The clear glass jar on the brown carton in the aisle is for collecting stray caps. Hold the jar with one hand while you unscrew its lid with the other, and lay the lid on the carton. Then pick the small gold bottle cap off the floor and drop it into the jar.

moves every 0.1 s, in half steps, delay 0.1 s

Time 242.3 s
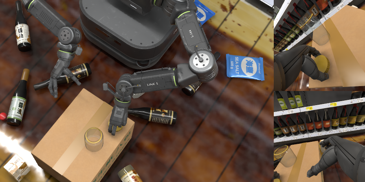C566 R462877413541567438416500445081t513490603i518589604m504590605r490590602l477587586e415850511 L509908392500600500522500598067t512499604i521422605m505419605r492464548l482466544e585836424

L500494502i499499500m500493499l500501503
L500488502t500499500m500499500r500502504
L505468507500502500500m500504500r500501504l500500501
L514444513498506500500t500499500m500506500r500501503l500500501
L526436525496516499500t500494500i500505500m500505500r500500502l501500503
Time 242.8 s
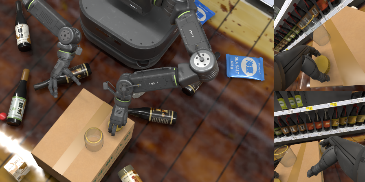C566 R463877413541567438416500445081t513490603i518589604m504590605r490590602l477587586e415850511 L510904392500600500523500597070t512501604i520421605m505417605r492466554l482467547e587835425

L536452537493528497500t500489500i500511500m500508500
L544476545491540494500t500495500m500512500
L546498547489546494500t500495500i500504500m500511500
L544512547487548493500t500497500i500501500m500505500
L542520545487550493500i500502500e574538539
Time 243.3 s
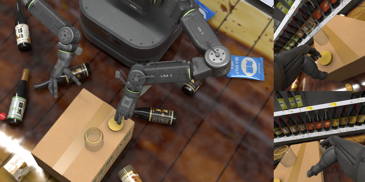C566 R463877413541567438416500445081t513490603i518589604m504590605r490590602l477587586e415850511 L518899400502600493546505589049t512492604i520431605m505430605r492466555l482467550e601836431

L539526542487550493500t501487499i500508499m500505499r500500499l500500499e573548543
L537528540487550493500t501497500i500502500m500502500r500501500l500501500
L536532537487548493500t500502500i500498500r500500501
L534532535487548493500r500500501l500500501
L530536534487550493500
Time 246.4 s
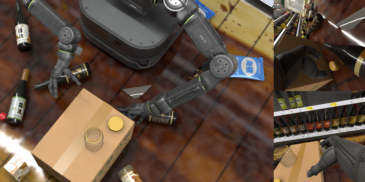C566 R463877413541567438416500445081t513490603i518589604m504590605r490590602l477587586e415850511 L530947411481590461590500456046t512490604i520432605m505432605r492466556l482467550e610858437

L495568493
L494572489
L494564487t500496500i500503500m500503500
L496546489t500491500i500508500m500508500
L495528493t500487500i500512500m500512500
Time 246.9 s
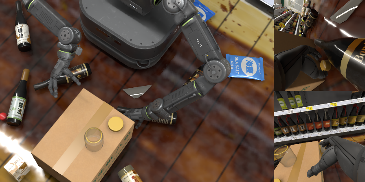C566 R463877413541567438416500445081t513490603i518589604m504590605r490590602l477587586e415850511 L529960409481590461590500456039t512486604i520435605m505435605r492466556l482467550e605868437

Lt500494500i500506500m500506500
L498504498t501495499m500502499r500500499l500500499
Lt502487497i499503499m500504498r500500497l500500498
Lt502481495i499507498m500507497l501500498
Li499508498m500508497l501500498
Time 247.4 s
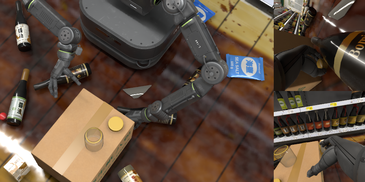C566 R463877413541567438416500445081t513490603i518589604m504590605r490590602l477587586e415850511 L528962408481590461590500456029t513480604i520440605m505439605r492466553l482467548e604870437

Lt501481495i499510498m500510497r500500498l501500498
Lr500500498
Lr500500498l500500498
Lr500500498l500500498
hold
Lr500500498l500499498
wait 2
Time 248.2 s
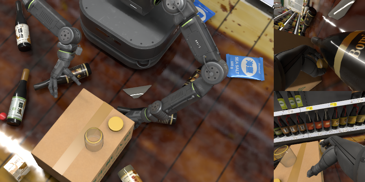C566 R463877413541567438416500445081t513490603i518589604m504590605r490590602l477587586e415850511 L528962408481590461590500456028t512480604i520440605m505440605r492466549l482466544e604870437

L502484502r500499499l500499499
L503464507
L508428512
L509398516e533420500
L509372518498498500500t502481495r499499499e545408511
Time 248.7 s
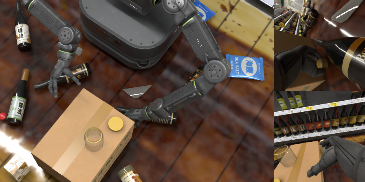C566 R463877413541567438416500445081t513490603i518589604m504590605r490590602l477587586e415850511 L529953409481590461590500456028t512481604i520440605m505440605r492466548l482465543e608863437

L507358518498494502500e552414524
L501352515496490501500
L496350511496486501500
L487350504496484501500
L480350496494482501500
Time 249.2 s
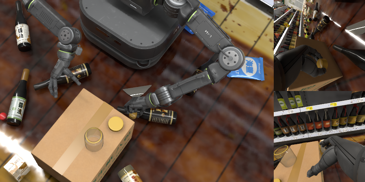C566 R463877413541567438416500445081t513490603i518589604m504590605r490590602l477587586e415850511 L529925412483589457592499462028t513480604i520440605m505440605r491465547l482465543e618850443

L472352486493480503500
L464356477491480502500
L455360469491480502500
L447366459491480502500
L436374451491480502500
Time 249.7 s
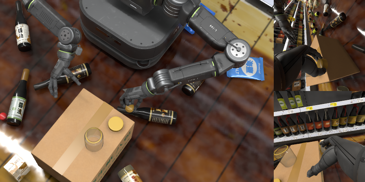C566 R463877413541567438416500445081t513490603i518589604m504590605r490590602l477587586e415850511 L522897407488586451597499475028t513480604i520440605m505440605r491465547l482465543e619846444

L430382442493478503500e433460444
L421392434493480503500e422450440
L415402425491480502500
L408418417491482502500
L406434409492482500500
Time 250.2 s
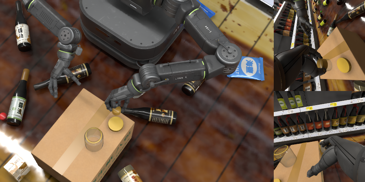C566 R463877413541567438416500445081t513490603i518589604m504590605r490590602l477587586e415850511 L507876393494584446599499488028t513480604i520440605m505440605r491465547l482465543e604838432

L406456405494484501500
L414478406494486501500
L434502418e414488471
L454516434e435500479
L474522454496498501500
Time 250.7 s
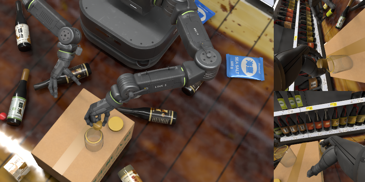C566 R463878413541567438416500445081t513490603i518589604m504590605r490590602l477587586e415850511 L492871376499583444600499497028t513480604i520440605m505440605r491465547l482465543e585833425

L487518473
L496512487
hold
hold
hold
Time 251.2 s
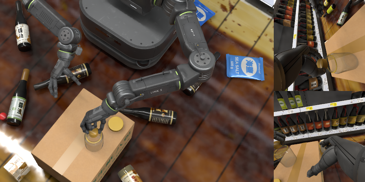C566 R463877413541567438416500445081t513490603i518589604m504590605r490590602l477587586e415850511 L490874372498582443600500497028t513480604i520440605m505440605r491465547l482465543e582834424

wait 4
L500498502
hold
hold
Lt501490498i500505499m500505499
Lt501500500i500501500m500501500
Lt500501500i500499500m500499500
Lt500501500i500498500m500498500
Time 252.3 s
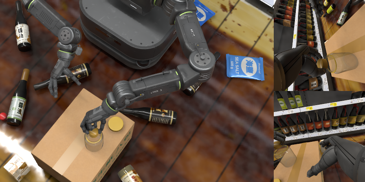C566 R463877413541567438416500445081t513490603i518589604m504590605r490590602l477587586e415850511 L490874372498582443600500497030t513482605i520440605m505439605r491465547l482465543e582834424

Lt500501500i500497500m500497500
Lt500502500i500497500m500497500
Lt500506500i500495500m500495500r500501502l500500501
Lm500497500r500501505l500502504
Lm500498500
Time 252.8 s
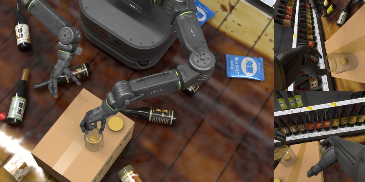C566 R463877413541567438416500445081t513490603i518589604m504590605r490590602l477587586e415850511 L490874372498582443600500497040t513486605i520435606m505434605r491466549l482465544e582834424

Ll500501502
L501492506t500504500i500496500m500496500r500500502l501500501
L503484517t500510500i500490500m500490500l501500501
L507464536t500514500i500485500m500485500r500500502
L513442558t500512500m500488500l500500501
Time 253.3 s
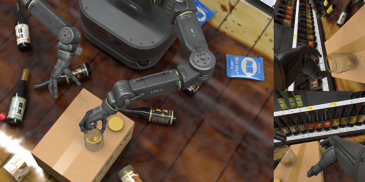C566 R463877413541567438416500445081t513490603i518589604m504590605r490590602l477587586e415850511 L490873374498582443600500497056t513495605i520426606m505426605r491466553l482467548e583834424

L516422576r500500502l500500501
L518412589l500500501
L518408595t500501500l500500502e533462521
L518408595
L518418585
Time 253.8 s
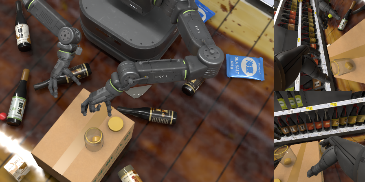C566 R463877413541567438416500445081t513490603i518589604m504590605r490590602l477587586e415850511 L494858389498582442600500497075t513504605i520417606m505417605r491466555l482467550e590828428

L514436566
L510456545
hold
hold
hold
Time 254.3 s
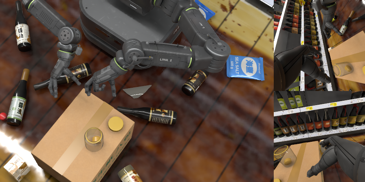C566 R463877413541567438416500445081t513490603i518589604m504590605r490590602l477587586e415850511 L496848399498582443600500497075t513505605i520417606m505417605r491466555l482467550e592824429

hold
hold
L500498502
hold
hold
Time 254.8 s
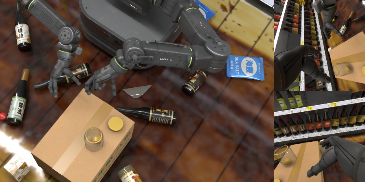C566 R463877413541567438416500445081t513490603i518589604m504590605r490590602l477587586e415850511 L496848399498582443600500497075t513505605i520417606m505417605r491466555l482467550e592824429

hold
hold
hold
hold
hold
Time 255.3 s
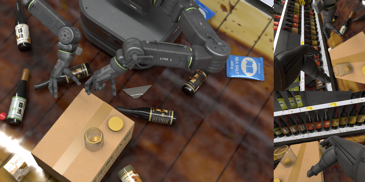C566 R463877413541567438416500445081t513490603i518589604m504590605r490590602l477587586e415850511 L496848399498582443600500497075t513505605i520417606m505417605r491466555l482467550e592824429

done
